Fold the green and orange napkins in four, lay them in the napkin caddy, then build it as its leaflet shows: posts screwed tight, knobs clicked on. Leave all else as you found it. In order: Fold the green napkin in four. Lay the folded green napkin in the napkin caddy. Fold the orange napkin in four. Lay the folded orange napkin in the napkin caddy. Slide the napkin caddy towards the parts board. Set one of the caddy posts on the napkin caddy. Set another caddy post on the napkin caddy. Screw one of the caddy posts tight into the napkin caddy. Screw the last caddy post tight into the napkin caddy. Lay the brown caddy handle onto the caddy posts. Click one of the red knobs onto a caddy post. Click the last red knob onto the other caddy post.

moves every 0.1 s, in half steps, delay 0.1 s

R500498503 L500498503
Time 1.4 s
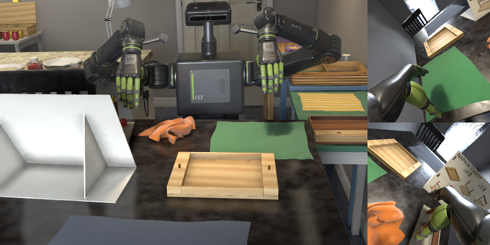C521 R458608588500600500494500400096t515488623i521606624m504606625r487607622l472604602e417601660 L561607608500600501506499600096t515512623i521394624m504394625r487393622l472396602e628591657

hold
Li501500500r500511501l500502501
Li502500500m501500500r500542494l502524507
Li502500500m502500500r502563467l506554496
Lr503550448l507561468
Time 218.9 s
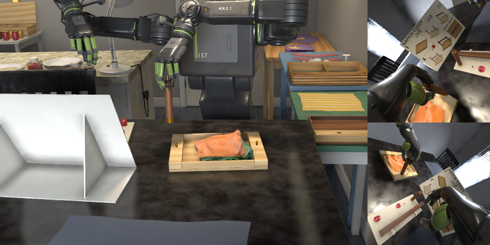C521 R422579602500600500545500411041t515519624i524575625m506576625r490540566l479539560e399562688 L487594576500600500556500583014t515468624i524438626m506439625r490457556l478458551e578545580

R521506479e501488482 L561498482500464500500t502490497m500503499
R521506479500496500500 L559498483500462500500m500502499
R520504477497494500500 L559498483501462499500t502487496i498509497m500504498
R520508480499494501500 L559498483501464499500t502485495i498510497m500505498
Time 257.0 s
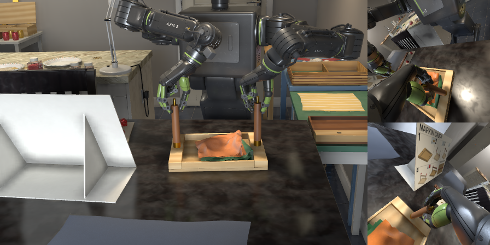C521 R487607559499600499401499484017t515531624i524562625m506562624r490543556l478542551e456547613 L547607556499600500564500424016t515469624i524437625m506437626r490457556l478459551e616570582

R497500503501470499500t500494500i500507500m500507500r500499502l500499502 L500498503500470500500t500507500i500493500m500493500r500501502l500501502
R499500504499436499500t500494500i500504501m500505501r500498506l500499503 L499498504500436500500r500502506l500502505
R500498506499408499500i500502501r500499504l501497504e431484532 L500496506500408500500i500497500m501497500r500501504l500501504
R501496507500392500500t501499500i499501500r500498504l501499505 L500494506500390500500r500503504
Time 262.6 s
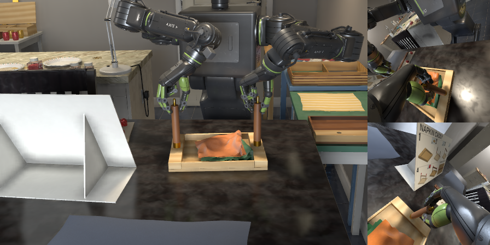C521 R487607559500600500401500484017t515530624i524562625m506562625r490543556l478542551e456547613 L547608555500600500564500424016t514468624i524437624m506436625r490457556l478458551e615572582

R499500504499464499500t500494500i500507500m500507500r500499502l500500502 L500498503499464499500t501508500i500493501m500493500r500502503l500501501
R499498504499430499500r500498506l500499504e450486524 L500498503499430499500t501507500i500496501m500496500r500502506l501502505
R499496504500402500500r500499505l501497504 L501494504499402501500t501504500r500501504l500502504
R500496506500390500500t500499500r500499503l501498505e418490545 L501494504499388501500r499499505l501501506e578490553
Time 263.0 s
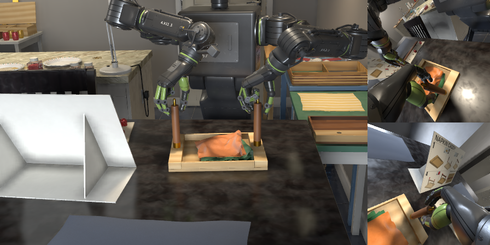C521 R487608559500600500419500442030t515524624i524569625m506569625r490541561l478540555e446545617 L548608556501600500592499461031t514476624i524430625m506430625r490459560l478460554e626571588

R500494506499394499500r500498503l500500503 L499494504499392501500r500501505
R499496504499404499500r500498503l500500503 L496496504499404504500l501500504
R496500501500410500500r500499503 L496496501499410504500r500501503l500500502
R497498500500414500500e443518539 L499496501499414501500
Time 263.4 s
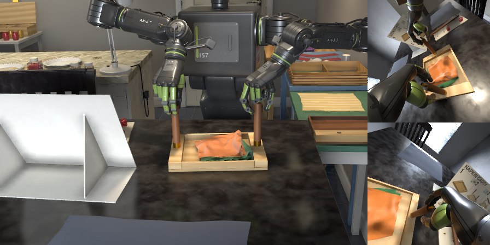C521 R487607559500600500471500404031t515524624i524569625m506570625r490539564l478540558e433546625 L548608556500600500596500526031t515476624i524431625m506430625r490460565l479461559e636569595

R499498501499416499500r500501501l500500501e455512537 L499496504500416500500
R499496501499416499500r500501501 L499496504501416501500
R496498501499418499500r500501501 L497496503499416501500
R496498501500422497500 L496498501499418501500
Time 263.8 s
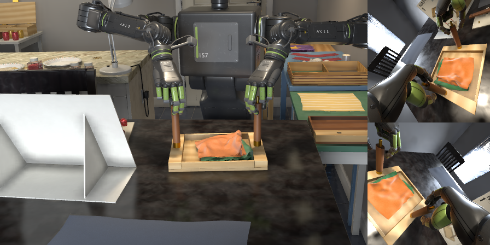C521 R487607559499600500541500409031t515524624i524569625m506570625r490540565l478539559e421552633 L548608556500600500556500583031t515476624i524431625m506430625r490460566l479461559e636566595

R497498500500420497500 L496498501500418500500
R499496499499418499500e503582477 L497498503501416499500
R500496500499416501500e520598463 L497498503501414499500
R497500503499412501500 L497498503500410500500
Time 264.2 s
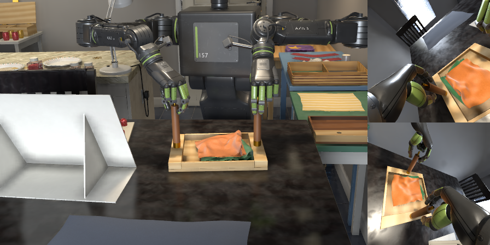C521 R486607559500600500581500441031t515524624i524569625m506570625r490540566l478539559e420562631 L547608556500600500506500600031t515476624i524431625m506430625r490460566l479461559e627564589

R497500503500408500500 L499498504500406500500e414464462
R500498503500430500500 L500498503501430499500e432454477
R503498503499466499500 L501496501500466497500
hold
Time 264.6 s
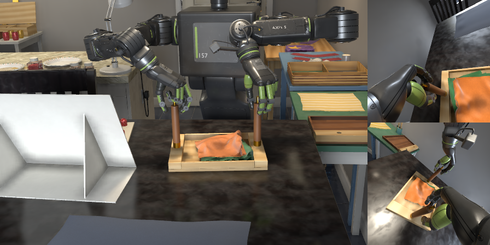C521 R486608559501600500600499493031t515524624i524569625m506570625r490540566l478539559e428571623 L547608556499600500452500588031t515476624i524431625m506430625r490460566l479461559e612558582

R500496503499500501500
hold
L500498503
Rt500505500i500494500m500496500 Lt500495500i500505500m500506500
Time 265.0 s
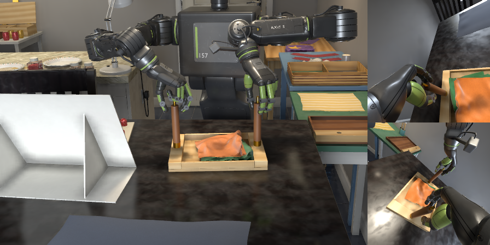C521 R486607559500600500600500494031t515524624i524569625m506570625r490540566l478539559e429571622 L547608556500600500451500587031t515476624i524431625m506430625r490460566l479461559e611557581

Ri500491500 L500498503500502500500m500510500e499492501
R500498503500502500500t500505500i500496500m500496500e503508497 Li500506500m500504500e500486503
R501498504500504500500t500505500i500501500m500496500 L500496503500502500500t500496500i500506500m500504500
R500500503500504500500t500504500m500496500 L500498503500504500500t500496500m500499500e500488503
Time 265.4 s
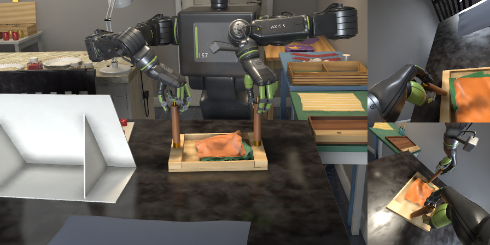C521 R486607559500600500600500493021t515529624i524564625m506565625r490540566l478539559e429572622 L547608556500600500451500587020t515471624i524436626m506437625r490460566l479461559e611556582

R499498501500504500500t500502500i499500500m500498500 L499498501500504500500t500496500i499501500
R499498504500512500500t501507498i499495499m500497499r500500499l501500499 L499498504500512500500t501496499i499504499m500503499
R499498504500540500500t501515495i499491498m500493497r500500497l501500497 L499498504500542500500t502487496i498509497m500508497r500500497l500500498
R499498504500570500500t501512496i499493498m500494497e460486534 L500498503500570500500t503479492i498514495m499512495l501500497
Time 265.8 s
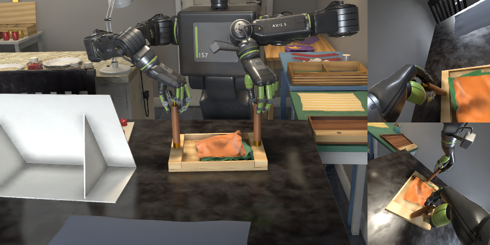C521 R486607559500600500599500484016t515532624i523564625m506564625r490540565l479539559e428572623 L547608556500600500459500591016t515469624i524438626m506437625r490460566l479461559e612554582

R500498506500582500500t502513496i499492498m499493497r500500497l501500497e460470537 L501498504500584500500t502481493i498512496m499510496r500500497
R500496506500584500500t502515494i498491497m499492496r500500497l501500498 L501498504500586500500t500488496i499508497m500505498r500500497l501499497
R500498503499584499500t503519493i498489497m499490496l500500498 L501498501500586500500t500487496i498510497m500506498r500500497
R500498503499586499500t503522491i498488496m500489495r500500497l500500498e494462511 L501498501500586500500t500485495r500500497l500500498
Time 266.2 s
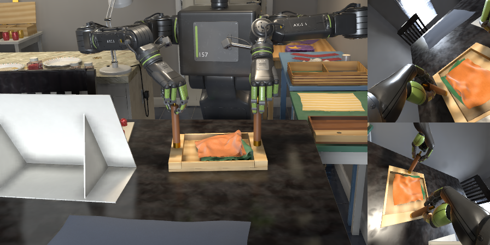C521 R486608559500600500567500426014t515534623i523563625m506562624r490540561l479540555e419565632 L547608556501600500527500596014t516468624i524439625m506439625r490460561l479460555e630559592

R500496503500586500500t503525489i498486495m500488495l500500498e508450500 L501498501500586500500t500484494m500507497r500499497l500500498
R501498501501586499500r500501497l500501498 L501498501500586500500t500484495l500500498
R500498500501586499500t503524490l500501498 L503498500501584501500t500485495r500499497l500499498
R499498501500586500500t503522491i498487496m500489495e541470468 L503498500501584501500
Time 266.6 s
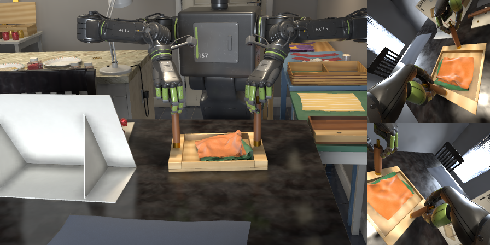C521 R487608559500600500510500400013t515534623i524562625m506562624r491541558l479540552e423557630 L547608556501600500579499561014t516467624i524438626m506439625r490459558l479460553e637563597

R499498501500586500500i498488496r499501499l500501499 L501500499500586500500t499487496m500506498r500499498l500499498
R499498501500588500500t503521492i498489496m499491496l500501499 L500500500500588500500i498510497e475532474
R500498500500590500500t502517494i498490497m499492497r499501499 L500500500501590499500r500498499l500499499e463552463
R499500499500602500500r500501499 L500500500501602499500t499488496i499509497
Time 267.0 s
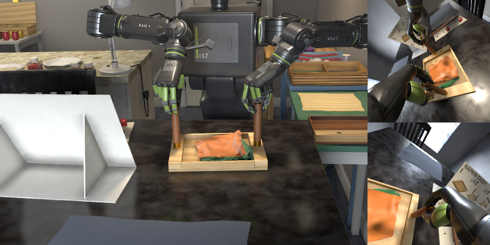C521 R487607559500600500447500415013t515534623i524562625m506562624r490542557l478542551e435553621 L547608556500600499600500500014t515468624i524438626m506438625r490458556l478458551e633570593

R497500500501612499500t502519493r500502499e592490451 L500502500503612497500
R497500503503608500500t502516494i498492497m500495497e596472463 L500502503503610497500t499489496r499499500
R497500503501594501500t502518493i498492497m500494497e589464476 L499500504503596497500e420496456
R497500503500558500500t502519493i498491497 L499500504501560499500
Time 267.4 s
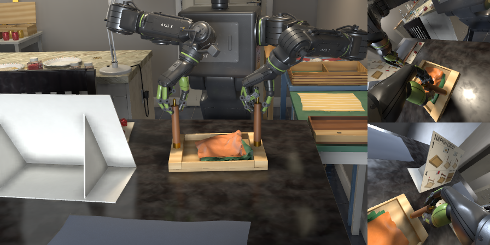C521 R487607559500600500403500476014t515533624i524562625m506561624r490543556l478542551e454548613 L547608556499600499571500430014t515468623i525439626m506438625r490457556l478458551e618572583

Rt503522491i498490496m500493497 Lt500486496i498509497m500507497
Rt504525490i498488496m500491496 Lt500485495i498510497m500508497
Lt501484495
Rt502519493i499491497m500493497 Lt501488497i498507498m500506498
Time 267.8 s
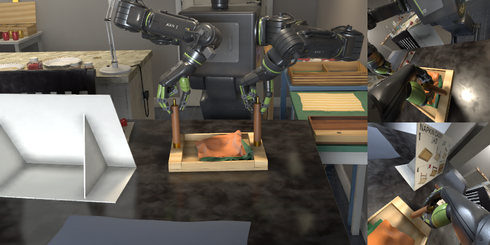C521 R487607559500600499401500485014t515533623i523562625m506561624r490543556l478542551e456547613 L547608556499600500564500423013t514468624i525440625m506439625r490457556l478458551e615571582

Rt501507498i499497499m500498499 Lt500496499i499502499m500502499
R496500504501498499500t500499500i500501500m500501500 L500500503500498497500t500501500i500499500m500499500
R497500503501496499500t500497500i500503500m500503500 L500500503500496497500t500503500i500497500m500497500
R497500503500490500500t500496500i500505500m500506500 L500500503500490500500t500505500i500495500m500495500
R499500504500460500500t500494500i500506500m500506501r500498504l500500503e476486513 L500498503500460500500t501508500i500491500m500493500r500502503l500502503
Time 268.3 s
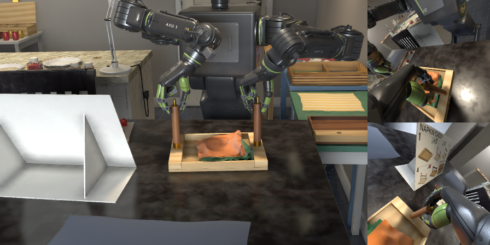C521 R487607559500600500401500483019t515529624i524564625m506563624r490543556l478542551e455547613 L547608556500600500566500425019t514470624i525437626m506436625r490457556l478458551e616571582

R499498504500426500500t500494500m500505501r500499503l500499503 L500496503500428500500t501505500i500493500r500501503l500501503
R500496506500400500500t500496500r500498507l501498506 L500496506499400501500i499497500m500497500r500502506l501502506e576494545
R500496506501390499500t500499501r500499504l500499503 L500496506499388501500r500501503l501501504
R499496507499394499500i500501501r500500504l500500503e412508548 L499494504499394501500r500500502l500500503
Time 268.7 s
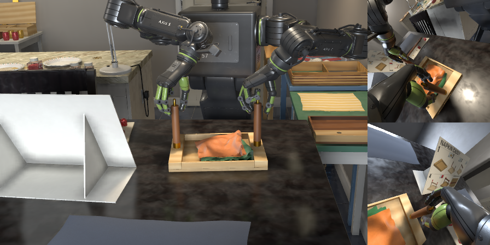C521 R487608559499600500427500432031t515523624i524569625m506569625r490541561l479540556e441545620 L548608556501600500596499474031t515476624i524430626m506430625r490459561l478460556e631570591

R497498503499402499500r500500502l500500502 L496496504500402503500t500500501r500500502l500500502
R497498500500408500500r500500502 L497496503500408503500
R499498501500410500500r500500502e445516541 L497496503499410501500r500500502
R500498503500412497500r500500502l501500501 L497496503499410501500r500500502l501500501
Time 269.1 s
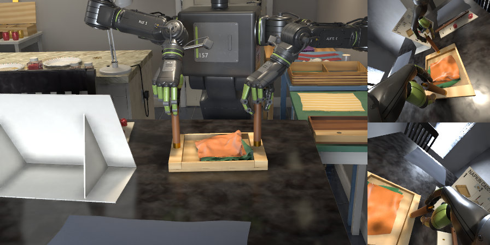C521 R487607559499600500482500402031t515524625i524570626m506569625r490541564l478540558e429547627 L548608556501600500593499537031t515476624i524430626m506430625r490459563l478460558e637568596

R497498503500414497500r500499501e463520528 L497496506499414501500
R496498501499420499500l500499501 L496496504499418501500
R497496500499424499500 L496496501500422500500r500501501
R499498499500422497500e490568490 L497498503500420500500
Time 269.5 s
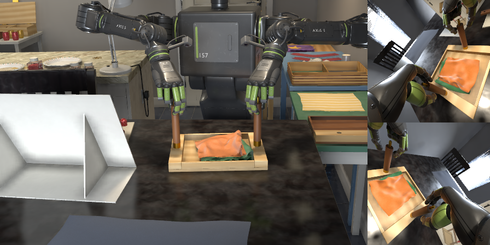C521 R487608559499600500550500414031t515524625i524570626m506569625r490540566l479539559e420553633 L547608556500600500546501589031t515476625i524430626m506430625r490459565l479460559e633565593

R499498499499418499500e503594475 L497500503500416500500
R497498500500414500500e521598465 L499500501501414499500l500501501
R497498503500412500500l501500500 L499498501501410499500e417480456
R500500503500410500500 L499500504501408499500e414456464
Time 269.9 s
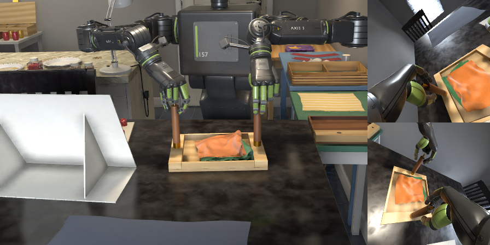C521 R486608559500600501591500458031t515524625i524570626m506569625r490540566l478539560e424571627 L547608556499600500486500599031t515476625i524430626m506430625r490460566l479461560e618562584

R501496501497436500500 L500494503499436499500e438452480
Re521512485 L501496504500474497500
R501498504499496501500 L501498504501494499500
hold
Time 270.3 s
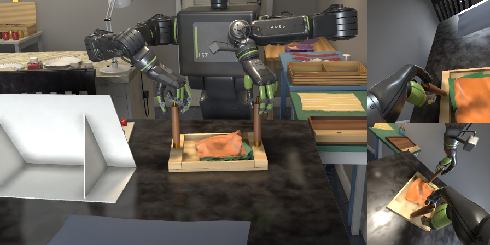C521 R486608559500600500600500494031t515524625i524570626m506569625r490540566l479539560e429572622 L547608556500600499451501587031t515476625i524430626m506430625r490460566l478461560e611556582

L500498503
hold
Rt500506500i500494500m500496501 Lt500494500i500505500m500509500
L500498503500502500500m500510500e499494501
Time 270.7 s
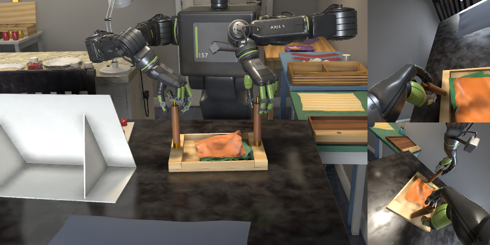C521 R486608559500600500600500494031t515524625i524570626m506569625r490540566l479539560e429573622 L547608556500600500450500587030t515476625i524430626m506430625r490460566l478461560e611556581

R499498504500502500500t500506499i500493499m500495500 L500498503500504500500t500494500i500506500m500505500e501484504
R499498504500504500500t500505500i500495500m500494500 Lt500495500i500506500e501484504
R499498501500504500500t500506498i500496499m500497499 L500496503500502500500t501494498i500503499m500503499l500499499
R499498501500504500500t501515495i499492497m500492496r500501498l500500498 L500496503500504500500t501487495i499505497m499507497r500500497l501500498
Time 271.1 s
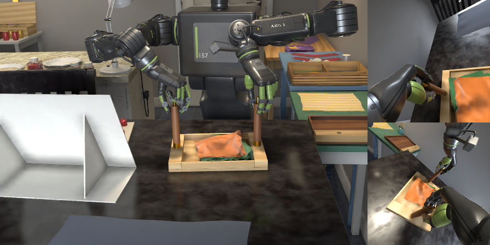C521 R487608559500600500600500492017t515531625i524563626m506564626r490540566l479539560e429573623 L547608556500600500452500588017t515469625i524437626m506437625r490460566l478461560e611554582

R499498501500516500500t502518493i498491496m500491495r500500497 L499498501500516500500t501486495i499506497m499508497l501500497
R499498504500548500500r500500497l501500497 L499496501500548500500t501486495i499507498r500500497l501499497e542502517
R499496504500574500500t501516495r500500497e457478537 L500496503500576500500t502482494i499509498m500508497r500500497l501499497
R500496506499584499500t502518493i498490497m499490496r500500497l501501497 L501496504499586501500t502481493i498510497m500509496r500500497e579528537
